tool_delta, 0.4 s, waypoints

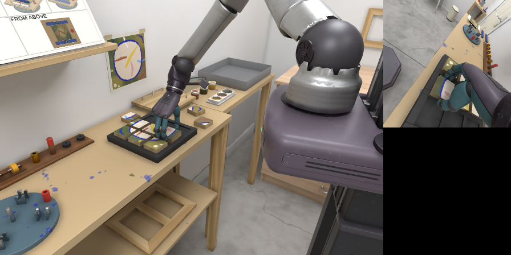R -65 480 828, 4 100 7, -56 8 -83, 60, tips 14 9 125, 24 84 125, 6 84 125, -10 43 56, -22 42 51. Base. Camera 1385, 1 49 87, 100 -2 0

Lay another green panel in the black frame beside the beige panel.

R501497494474500499501t501500500i500500500m500500500r500499503l500499503 B500500500
